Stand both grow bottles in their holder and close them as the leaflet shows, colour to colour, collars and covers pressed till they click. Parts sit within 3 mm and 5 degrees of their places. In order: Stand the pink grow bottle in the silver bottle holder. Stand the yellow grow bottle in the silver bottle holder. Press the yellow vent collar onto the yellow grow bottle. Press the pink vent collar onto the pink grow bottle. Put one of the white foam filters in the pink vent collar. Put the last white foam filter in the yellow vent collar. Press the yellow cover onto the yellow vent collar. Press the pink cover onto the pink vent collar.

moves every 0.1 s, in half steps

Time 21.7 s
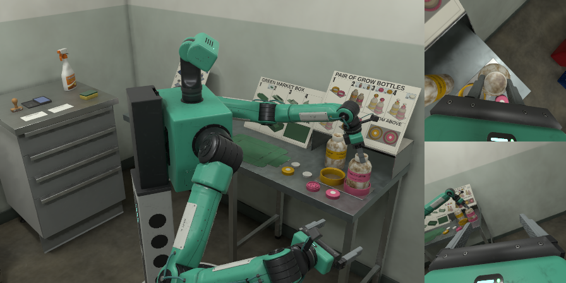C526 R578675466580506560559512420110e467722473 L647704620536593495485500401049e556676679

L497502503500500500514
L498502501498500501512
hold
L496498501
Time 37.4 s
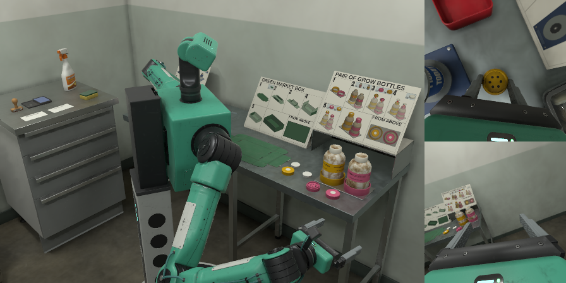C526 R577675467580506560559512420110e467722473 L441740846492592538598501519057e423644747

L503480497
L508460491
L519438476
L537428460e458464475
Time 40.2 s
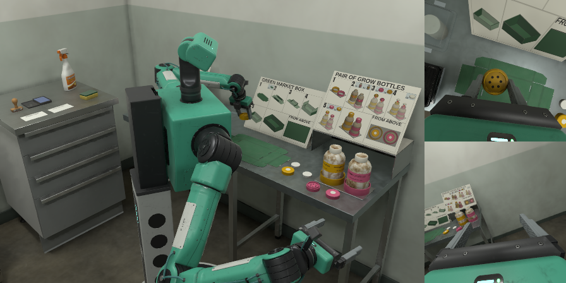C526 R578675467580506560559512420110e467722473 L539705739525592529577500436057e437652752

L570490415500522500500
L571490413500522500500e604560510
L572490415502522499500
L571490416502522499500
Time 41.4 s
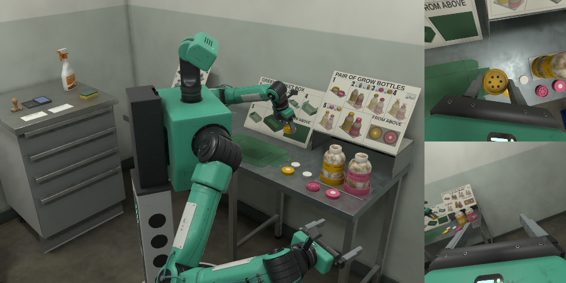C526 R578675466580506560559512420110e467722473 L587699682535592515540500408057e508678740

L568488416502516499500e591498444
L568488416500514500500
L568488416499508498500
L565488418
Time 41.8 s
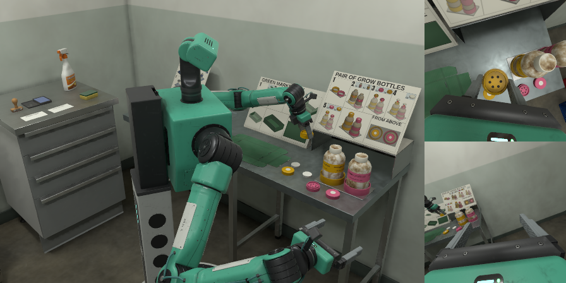C526 R578675466580506560559512420110e467722473 L602697663536592512531500405057e528677726

L562488421
L558488429
L544490446
L527492467
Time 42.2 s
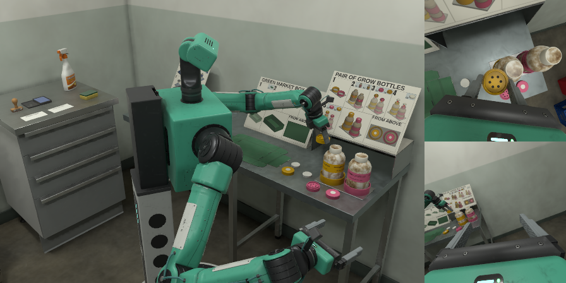C526 R578676466580506560559512420110e467722473 L615695648537592512530500405057e541675711

L511496486
hold
hold
hold
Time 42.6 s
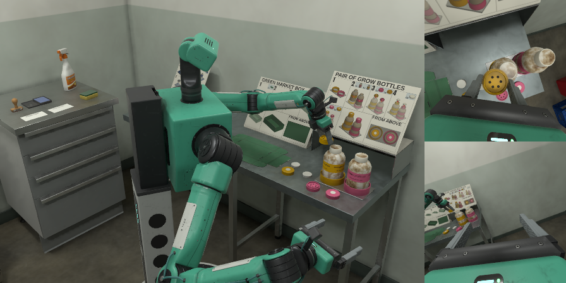C526 R578675466580506560559512420110e467722473 L617694645537592511530500405057e543674709

hold
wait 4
L494498502
L493498504
hold
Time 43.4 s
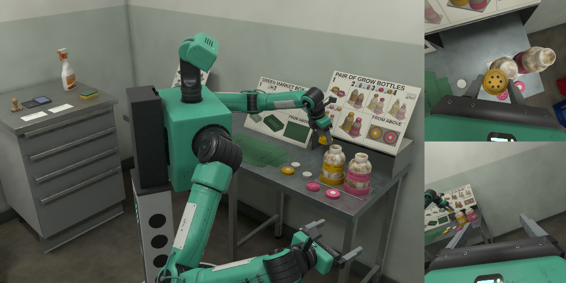C526 R578675466580506560559512420110e467722473 L616694646537592511530500405057e543674710

hold
L498498501
hold
L506498498
L516498492
L529500484
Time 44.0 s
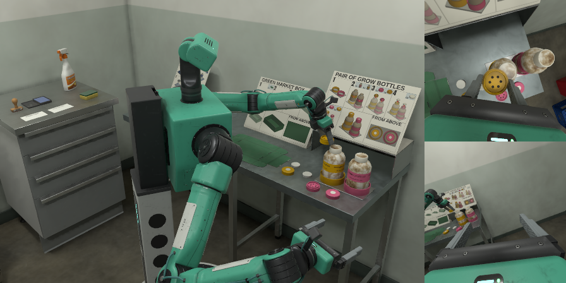C526 R578675466580506560559512420110e467722473 L618695645537592511531500405057e544674708

L536500481
L530502483
L521504488
L512506493
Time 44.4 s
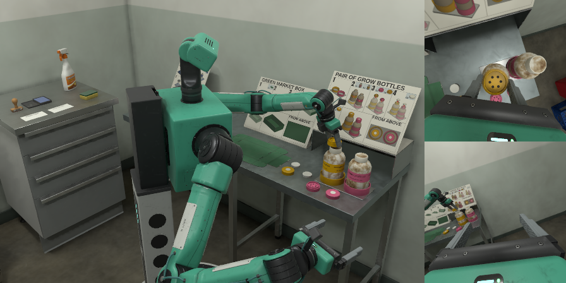C526 R578676466580506560559512420110e467722473 L625696641537592512531500405057e547673703

L506508498
L500514500
L498516501
L498516501
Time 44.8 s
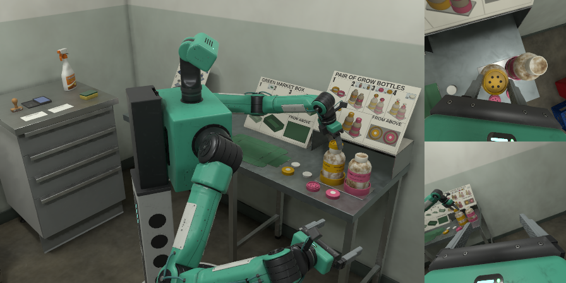C526 R578675466580506560559512420110e467722473 L626699640537592511530500405057e547674702

L498518501
L497518500
L497516503
L497514503
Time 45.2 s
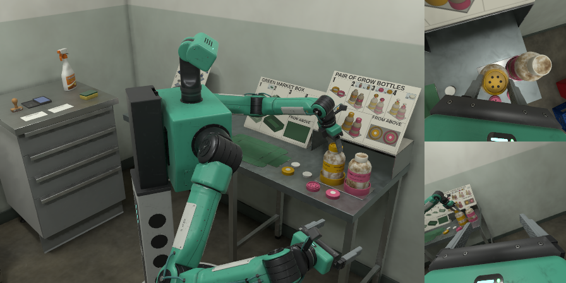C526 R577675466580506560559512420110e467722473 L626701640538592512531500405057e547676702

hold
L498508501
L498500501498500501514
L498498501498500501512
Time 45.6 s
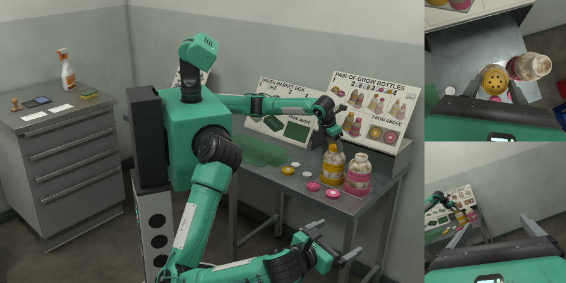C526 R578676466580506560559512420110e467722473 L626701640537592512531500405070e547675702

L498496501
L496494501
hold
hold
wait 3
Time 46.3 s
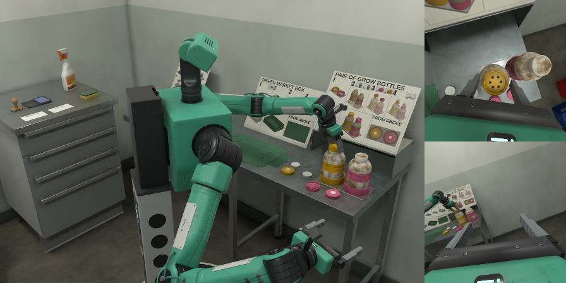C526 R578675466580506560559512420110e467722473 L626701640537592512531500405069e547675702

L489492499
L479488496500502500500
L461498488500506500500
L444514479498512501506
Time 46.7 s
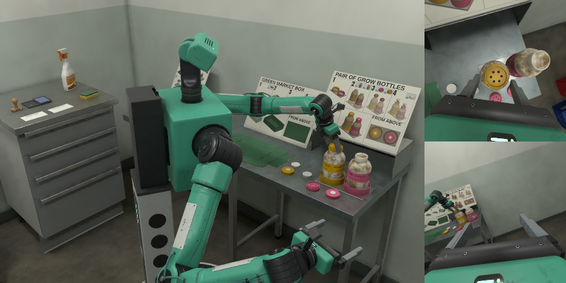C526 R578675466580506560559512420110e467722473 L622700639537592511529500404069e546676703

L433536469500522503500
L432552465500528503500
L438562463500532503500
L447570463500534503500
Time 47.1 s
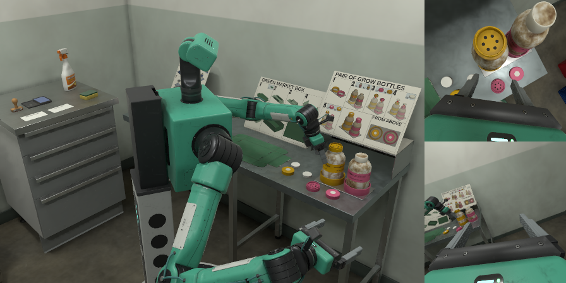C526 R578675466580506560559512420110e467722473 L608711631537593503509500400075e542683707

L456576469500530503500
L462580472500528503504
L474568480498520501500
L487550490500510500500
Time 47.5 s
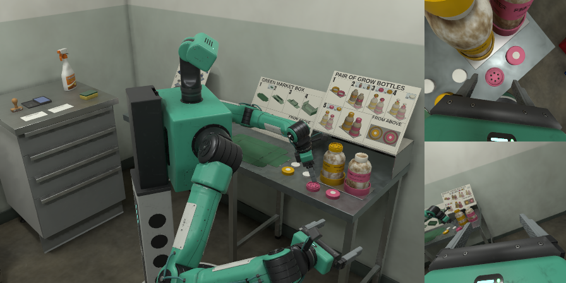C526 R578675466580506560559512420110e467722473 L601728625536593496489500401079e537691708

L495526497500504500500
hold
hold
hold
L497498503500500500503
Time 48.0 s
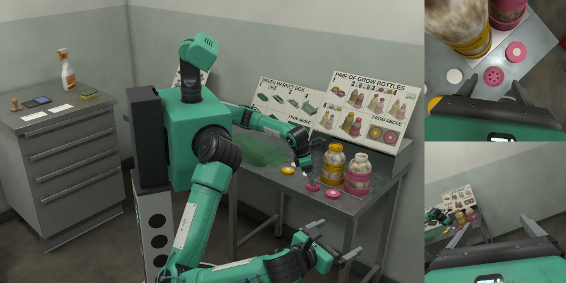C526 R578675466580506560559512420110e467722473 L600731625535593496487500401079e536693708

hold
L498498501500500500495
hold
hold
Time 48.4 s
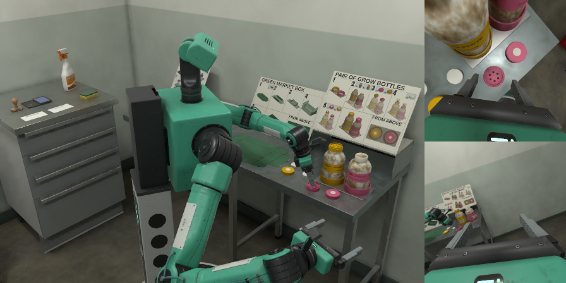C526 R578675466580506560559512420110e467722473 L600731625535593496487500401076e536693708

hold
L501510502
L505524503
L508534504
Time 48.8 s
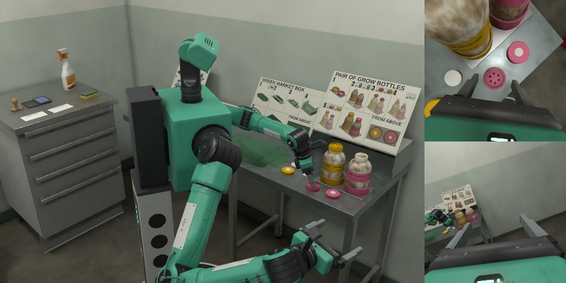C526 R578675466580506560559512420110e467722473 L601735625535594496487500401076e536694707

L507536502
L504528502
L500516500
L498508501
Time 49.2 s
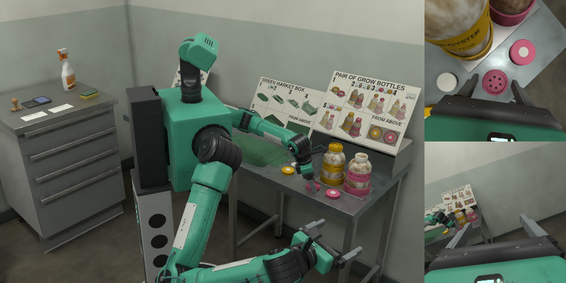C526 R578675466580506560559512420110e467722473 L602740625535594496487500401076e535697707

hold
L498498501
L498498501500500500466
hold
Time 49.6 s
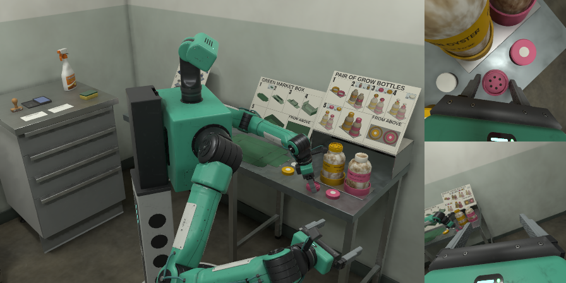C526 R578675466580506560559512420110e467722473 L603741625535594496487500401058e535697707

hold
hold
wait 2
L500482497
L505462491
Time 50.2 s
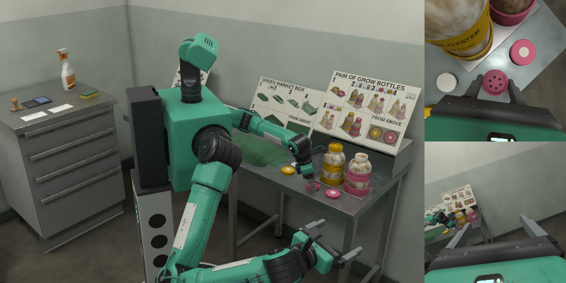C526 R578675466580506560559512420110e467722473 L603739625535594496487500401057e535696706

L516438479
L527422470
L537412470
L542408473
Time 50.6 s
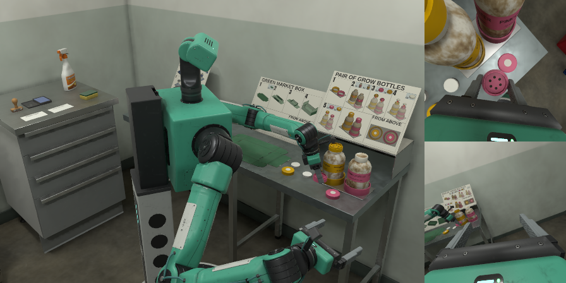C526 R578675466580506560559512420110e467722473 L609724619535594496487500401057e543689700

L548408479499502498500
L554410487
L560414497
L568422507
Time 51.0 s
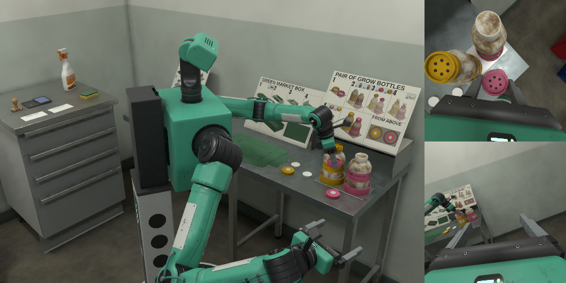C526 R578675466580506560559512420110e467722473 L621705616535594495486500401057e551677693

L574438514
L575456519
L558476517
L539490512
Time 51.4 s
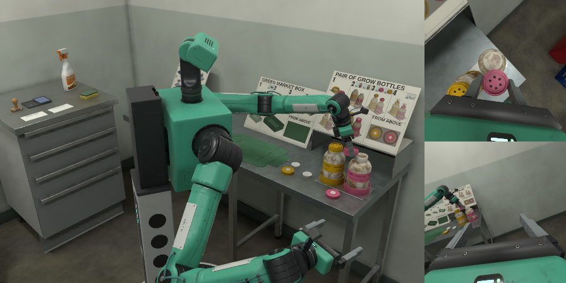C526 R578675466580506560559512420110e467722473 L636695619535594495486500401057e555668687

L518496506
hold
hold
hold
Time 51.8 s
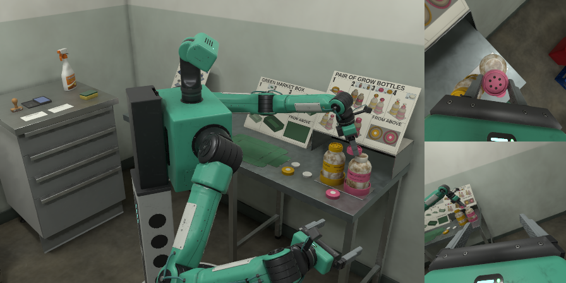C526 R578675466580506560559512420110e467722473 L639694619535593495486500401057e556667686

hold
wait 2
L507498502
L518500503
L528500503
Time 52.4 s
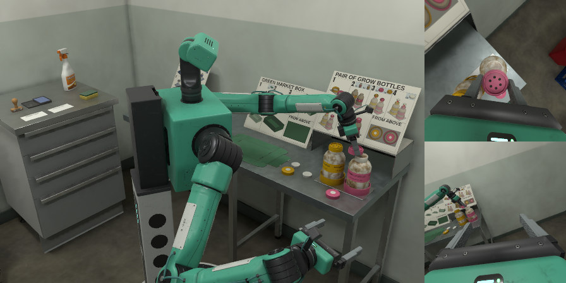C526 R578675466580506560559512420110e467722473 L641695620535594495486500401057e556667685

L531502503
L524504504
L514506504
L507508502
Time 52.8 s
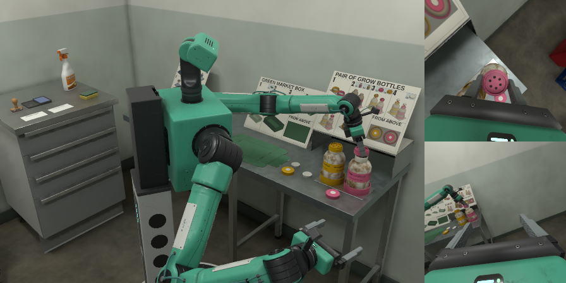C526 R578675466580506560559512420110e467722473 L647696620535594495486500401057e558666681

L501512502
L498514501
L497516500
L497516500
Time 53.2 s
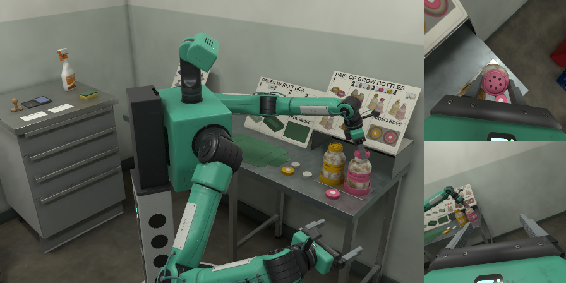C526 R578675466580506560559512420110e467722473 L647700620535593495486500401057e557667681

L496518501
L497516503
L497514503
L497516503
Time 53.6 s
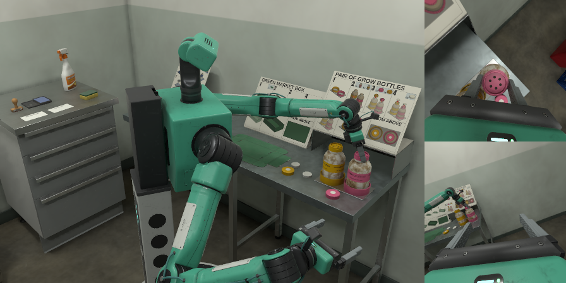C526 R577675466580506560559512420110e467722473 L647702620536593495486500401057e557668681

L497514503
L497508503
L497500503500500503514
L497498503500500503512
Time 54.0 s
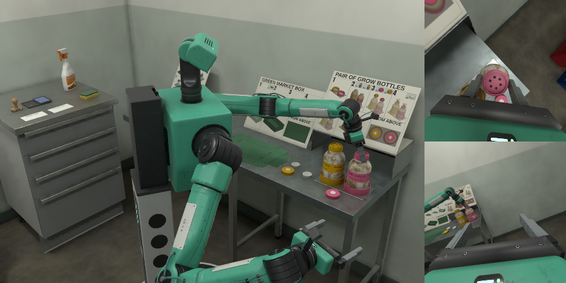C526 R578676466580506560559512420110e467722473 L647702620536593495486500401070e557668681

hold
L497494500
hold
hold
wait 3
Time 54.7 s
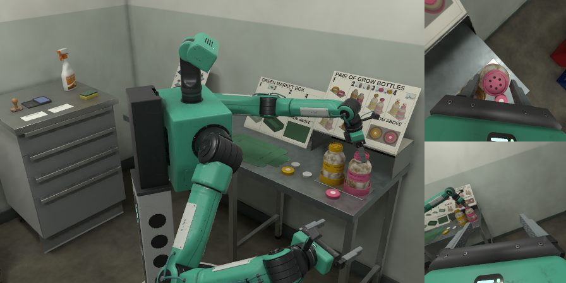C526 R578675466580506560559512420110e467722473 L647702620535594495486500401069e557668681

L487484506
L475472510
L455460521
L436458532500498500496e479504556
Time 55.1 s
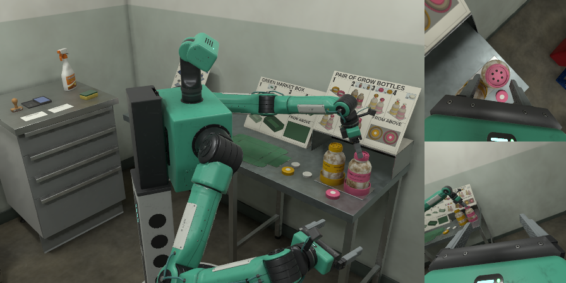C526 R578676466580506560559512420110e467722473 L642697622535593495486500401069e556667686

L425462544e472508567
L417474550500496500496e467512571
L415490554
L419506556500496503500
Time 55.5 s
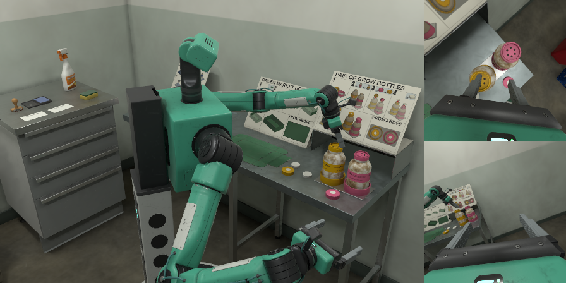C526 R578675466580506560559512420110e467722473 L625691632536593496488500401061e548670702

L423526555500494503500
L427544552500494503500
L433558547500494500500
L440568544500494500500
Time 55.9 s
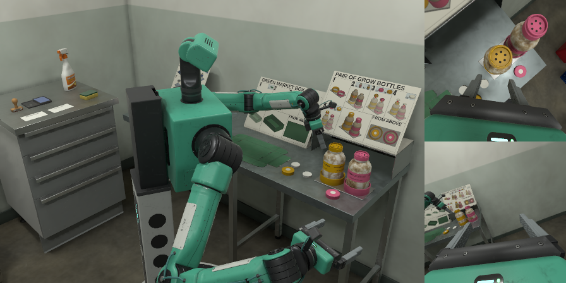C526 R578675466580506560559512420110e467722473 L610700643536593497493500400061e537677716

L449578536
L457586530500496503500
L469588523501496502500
L477586516500496500500
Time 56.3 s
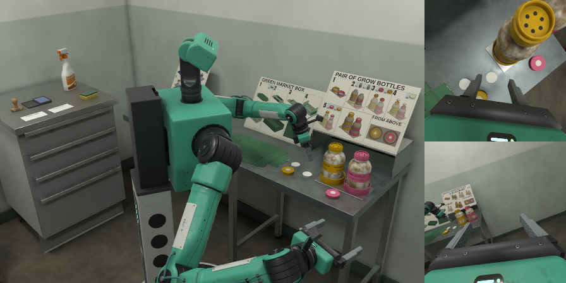C526 R578675466580506560559512420110e467722473 L601718650535593499496500400061e527687723

L488572510
L495554507
L497528503
hold
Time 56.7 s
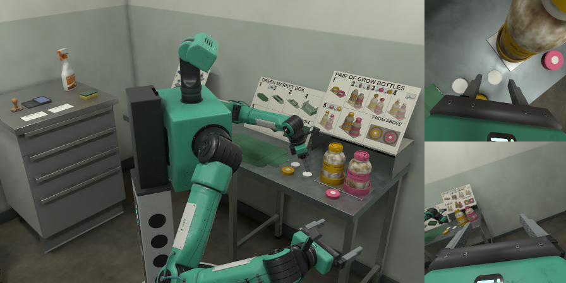C526 R578675466580506560559512420110e467722473 L600731651535593499497500400061e522692723

hold
hold
L498498501
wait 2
L503510500
L506522501
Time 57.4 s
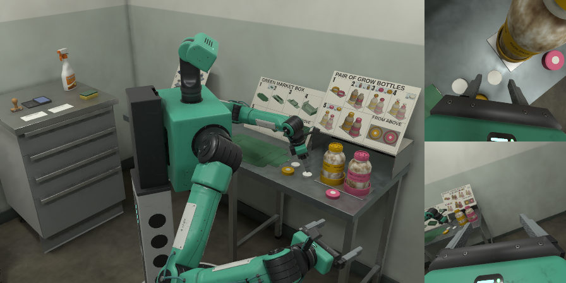C526 R578675466580506560559512420110e467722473 L600731651536593499497500400061e522693723

L508530501
L510534502
L506528501
L501518502
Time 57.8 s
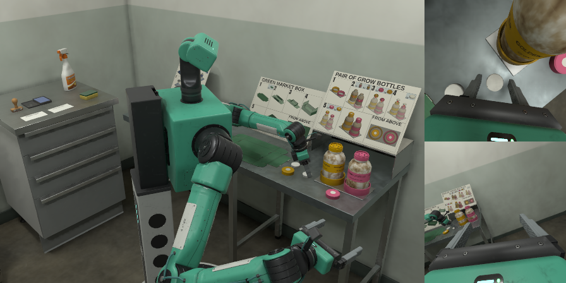C526 R578675466580506560559512420110e467722473 L603739651535594499497500400061e522695722

L498506501
hold
L498498501500500500476
hold
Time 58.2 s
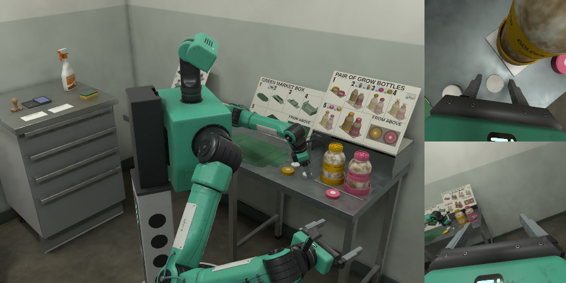C526 R578675466580506560559512420110e467722473 L603740651535594499497500400061e522696722

L498500501
hold
hold
L497498500500500500495
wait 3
